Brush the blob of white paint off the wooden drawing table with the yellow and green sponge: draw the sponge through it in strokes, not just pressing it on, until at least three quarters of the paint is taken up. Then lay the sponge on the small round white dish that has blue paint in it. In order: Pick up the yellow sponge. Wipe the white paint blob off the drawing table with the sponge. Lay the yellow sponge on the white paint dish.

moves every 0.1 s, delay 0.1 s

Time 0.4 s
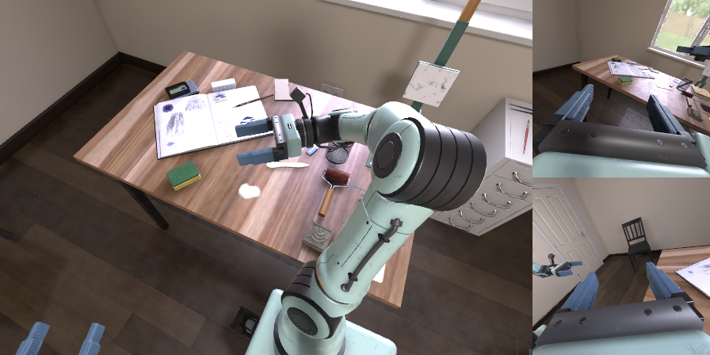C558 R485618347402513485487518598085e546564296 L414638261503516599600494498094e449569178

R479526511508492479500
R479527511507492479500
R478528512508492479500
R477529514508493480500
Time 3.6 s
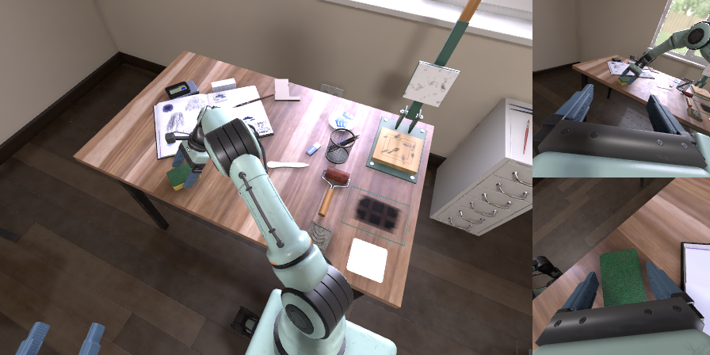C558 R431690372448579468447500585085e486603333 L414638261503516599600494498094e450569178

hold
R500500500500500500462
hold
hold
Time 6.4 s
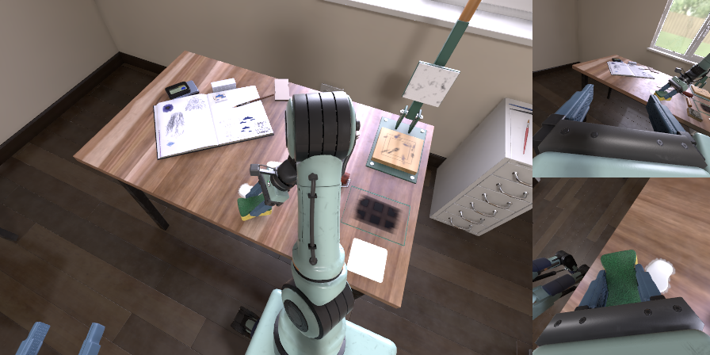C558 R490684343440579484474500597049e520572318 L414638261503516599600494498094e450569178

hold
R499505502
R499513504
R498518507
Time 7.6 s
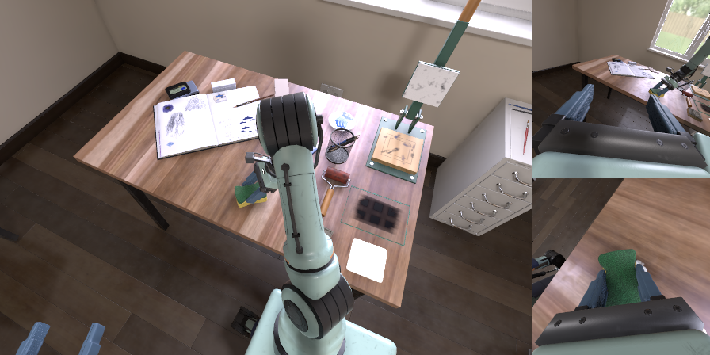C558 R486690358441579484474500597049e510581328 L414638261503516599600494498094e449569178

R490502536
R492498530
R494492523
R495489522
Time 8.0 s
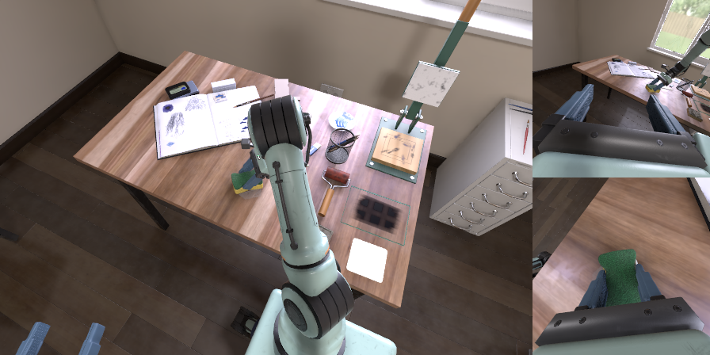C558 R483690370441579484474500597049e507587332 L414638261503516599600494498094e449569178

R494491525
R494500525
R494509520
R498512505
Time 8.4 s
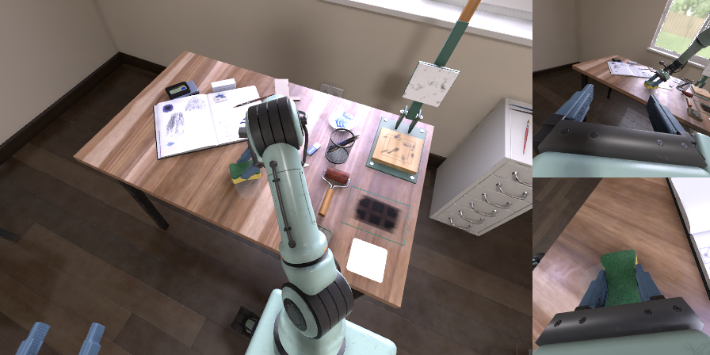C558 R481688378441579484474500597049e505589334 L414638261503516599600494498094e449569178

R503508488
R508504472
R510502461
R512502455
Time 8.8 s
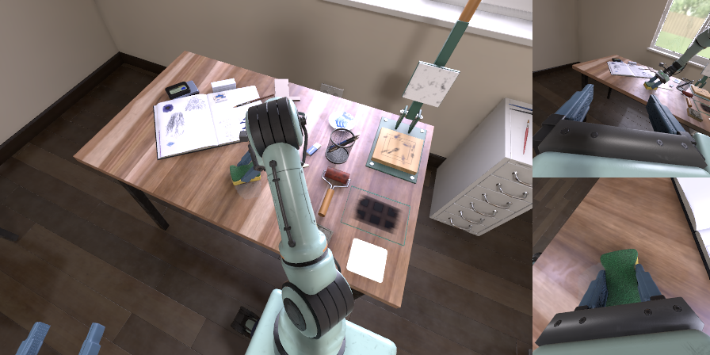C558 R482690374440579485474499597049e505590334 L414638261503516599600494498094e449569178

R512501453
R512501456
R510501462
R506502479
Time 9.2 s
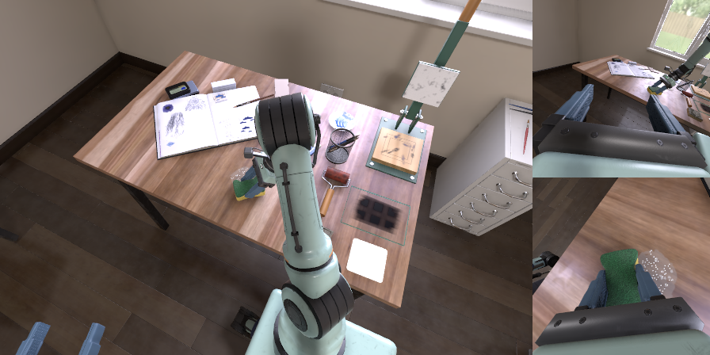C558 R486690360440579485475499597049e510583329 L414638261503516599600494498094e449569178

R500502499
R495502520
R491502534
R489501543
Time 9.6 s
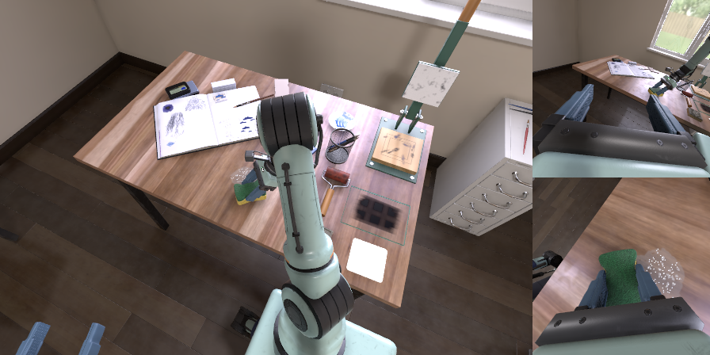C558 R486690360440579484474500597049e510582328 L414638261503516599600494498094e449569178

R488501546
R488501546
R487502546
R488502544
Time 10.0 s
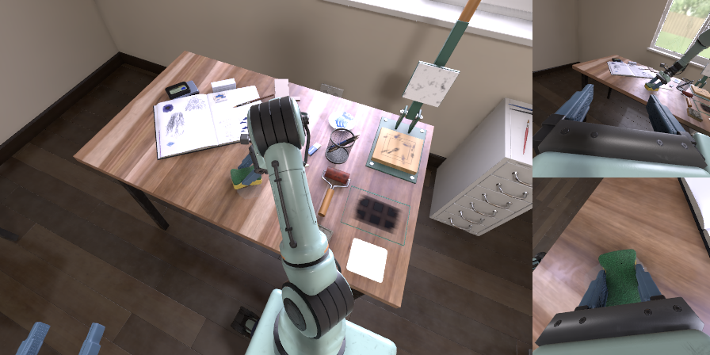C558 R482690375441579484474500597049e506589333 L414638261503516599600494498094e449569178

R489502541
R492497532
R494489523
R499480514
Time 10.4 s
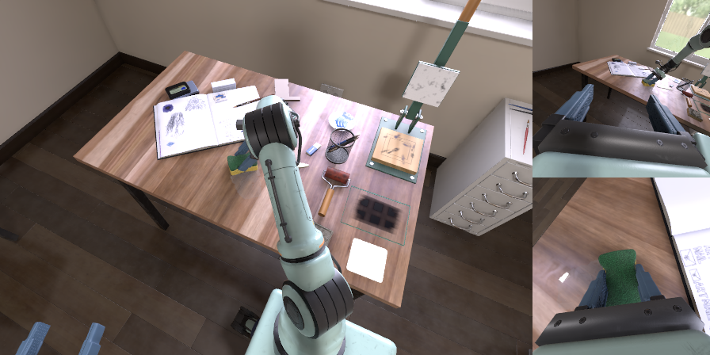C558 R478690387441579484474501597049e504597339 L414638261503516599600494498094e449569178

R504473509e502491495
R511471507e505490495
R517473508e507493497
R516480508
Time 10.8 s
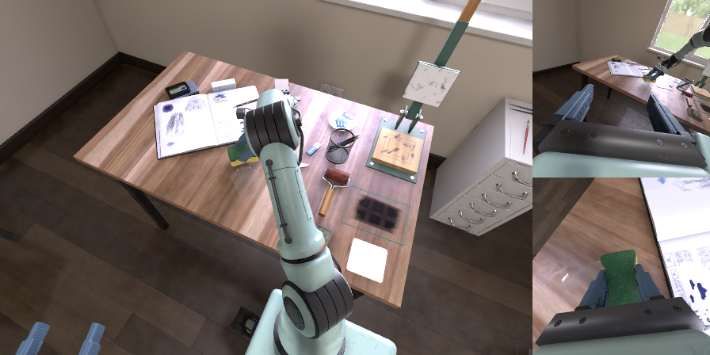C558 R480681391441579484474500597049e504595338 L414638261503516599600494498094e450569178

R511489506
R504496502
hold
hold
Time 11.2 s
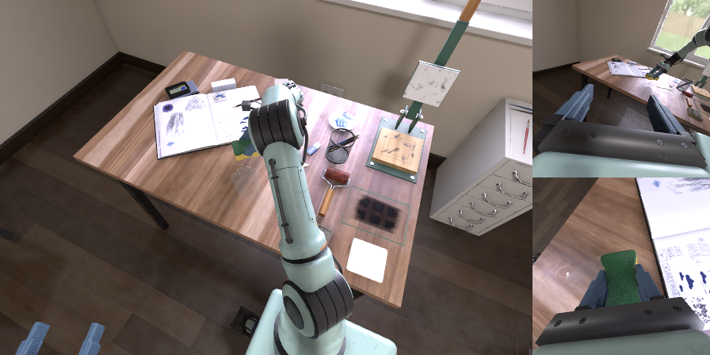C558 R484677393441579484474500597049e506594337 L414638261503516599600494498094e450569178

R502500501500501500500
R510500506500507500500
R521499513500514500500
R530498518499520500500
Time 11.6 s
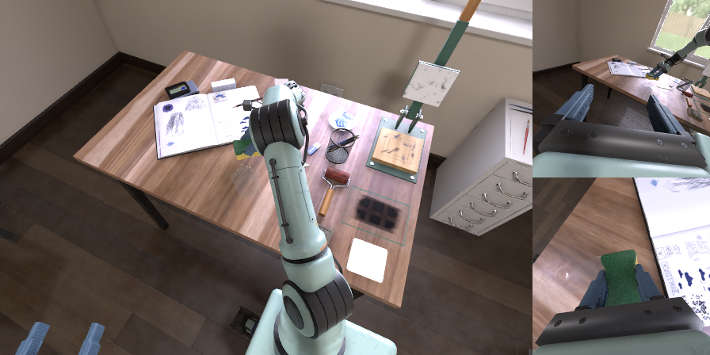C558 R485677394440579487478500598049e507594337 L414638261503516599600494498094e450569178

R534498520499523500500
R535498521499523499500
R535497521500523499500
R536497521500523499500
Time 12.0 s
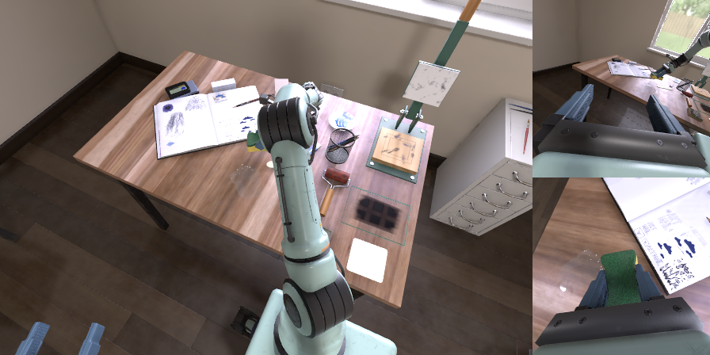C558 R495676399439579500501501600049e511593338 L414638261503516599600494498094e450569178

R536498521500524499500
R536498521500524499500
R537498521500524499500
R537497520500523500500
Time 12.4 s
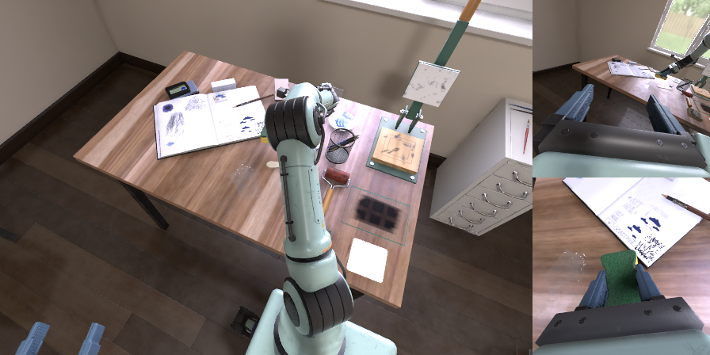C558 R509676408443580518532501595049e514592338 L414638261503516599600494498094e450569178

R538497520500523499500
R537498521499523499500
R537498521499524499500
R537498521500524499500
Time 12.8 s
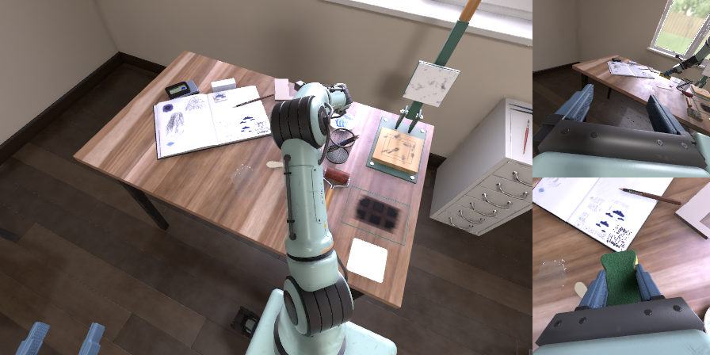C558 R522675415450580533557501582049e517592338 L414638261503516599600494498094e450569178

R538498520500524500500
R538498519500523499500e502507505
R538498519500523499500
R538497520500523499500
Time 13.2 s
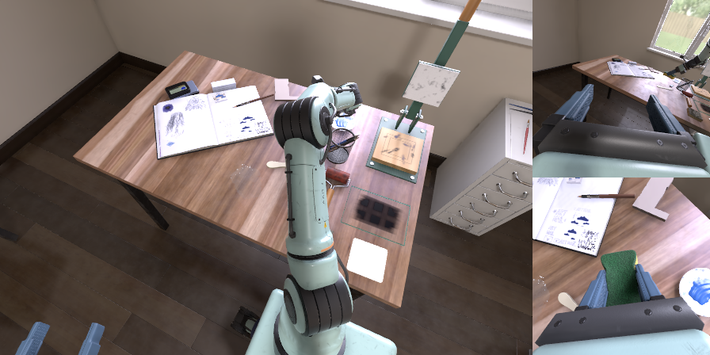C558 R535674421462581545577501563049e519594340 L414638261503516599600494498094e450569178

R538497519500524499500
R539498519500524499500
R539498519500524499500
R539498519500523499500
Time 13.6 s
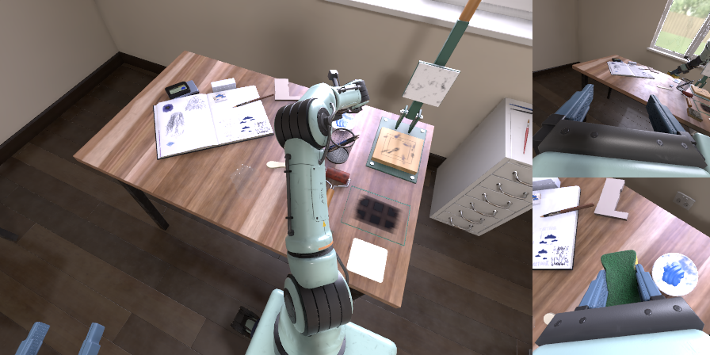C558 R548673428477581553592501539049e519597341 L414638261503516599600494498094e450569178

R539498518499523500500
R539498517499523499500
R538500517500523499500
R534508516500520499500
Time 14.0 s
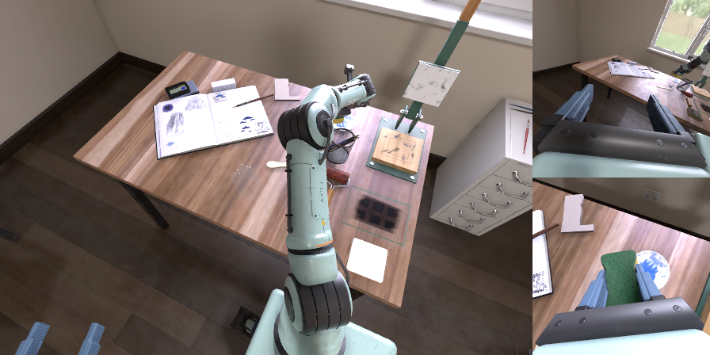C558 R562672434492582557599500513049e521602344 L414638261503516599600494498094e450569178

R530518514500516500500
R524527511500511500500
R519531508500507500500
R513530506501504500500
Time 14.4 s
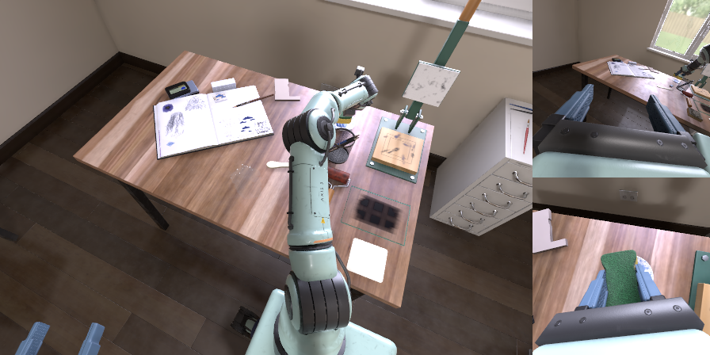C558 R572679439503582557600500494049e524610348 L414638261503516599600494498094e450569178

R510525505501503500500
R506516503
hold
R501502500
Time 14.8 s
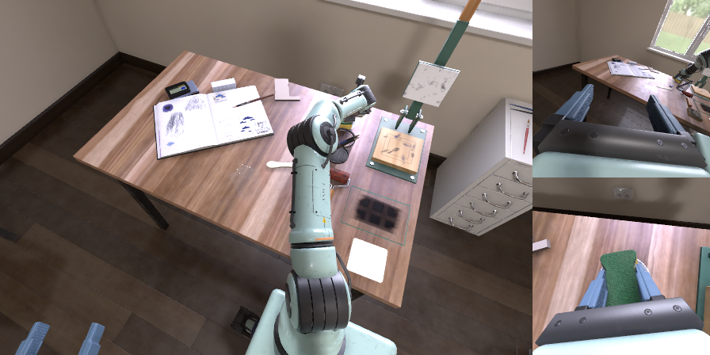C558 R575686441505582557600500491049e527617350 L414638261503516599600494498094e450569178

hold
hold
hold
R500500500499500500531
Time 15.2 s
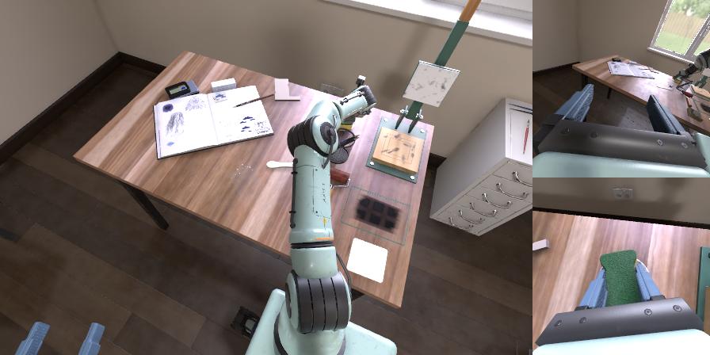C558 R575687441505582557600500491049e527618351 L414638261503516599600494498094e450569178

hold
hold
hold
R500498499
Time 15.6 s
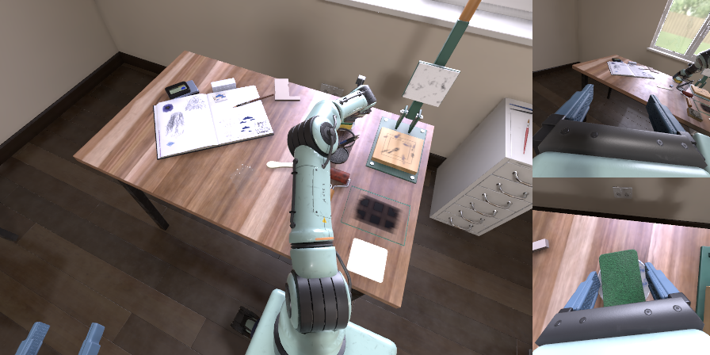C558 R575687440505582557600500491080e528618351 L414638261503516599600494498094e450569178

R499489495e493492498
R499479490
R498469484501500500500
R498464478
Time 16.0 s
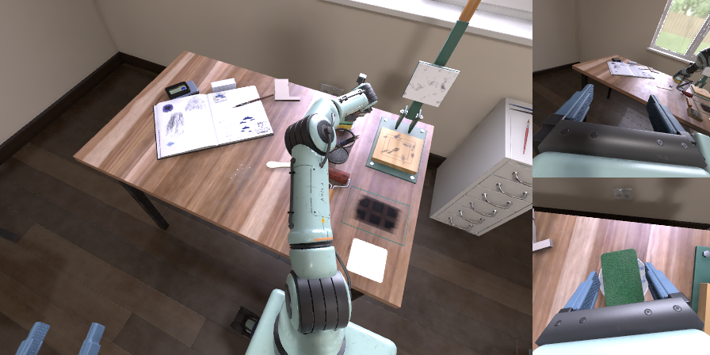C558 R575683438505582557600500491080e526616350 L414638261503516599600494498094e450569178

R497461469502500500500
R497460463503500499500
R496466464
R496474471502500500500
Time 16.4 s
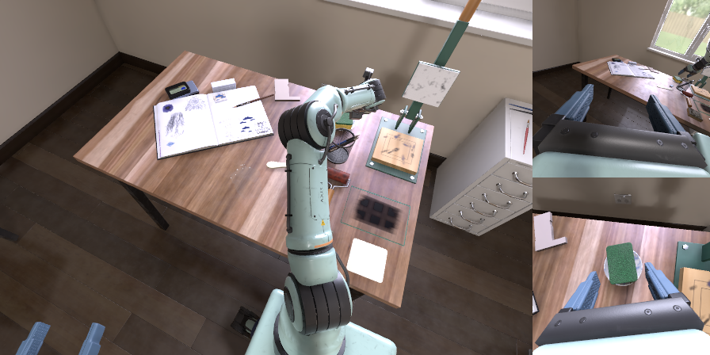C558 R574670428506580559600500491080e521601344 L414638261503516599600494498094e449569178

R498485483
hold
hold
hold
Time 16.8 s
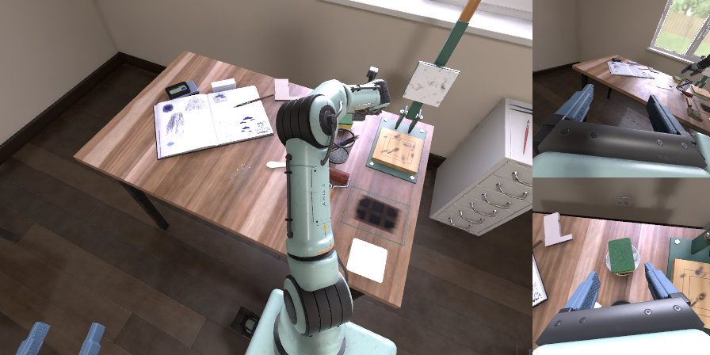C558 R573664422505580560600500491080e520591338 L414638261503516599600494498094e449569178

hold
hold
hold
hold
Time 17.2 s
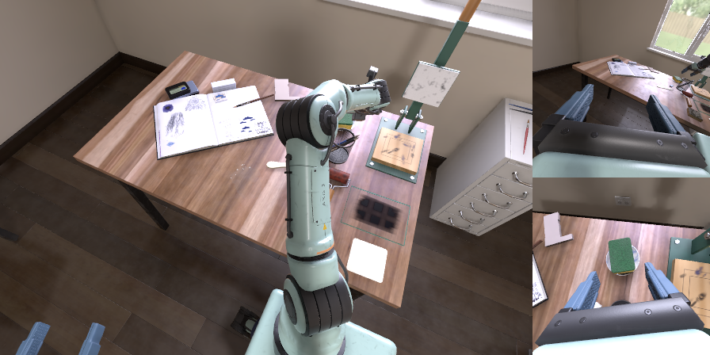C558 R573664422505580560600500491080e520591338 L414638261503516599600494498094e449569178

hold
hold
hold
hold
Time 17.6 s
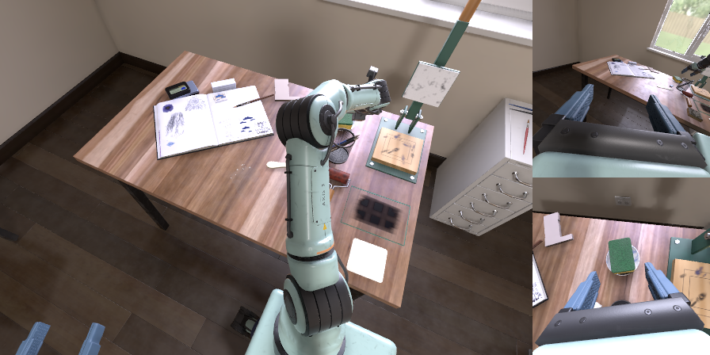C558 R573664422505580560600500491080e520591338 L414638261503516599600494498094e449569178

hold
hold
hold
hold
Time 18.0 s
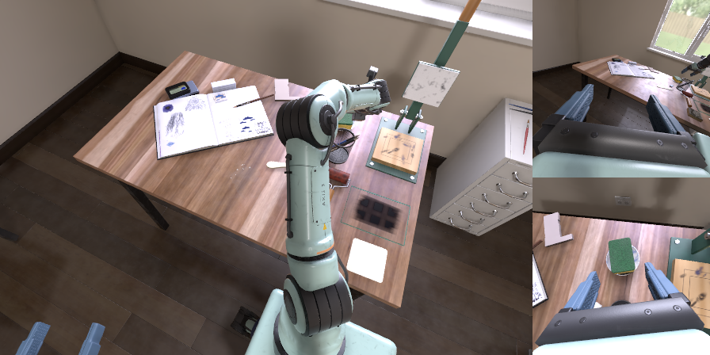C558 R573664422505580560600500491080e520591338 L414638261503516599600494498094e449569178

done
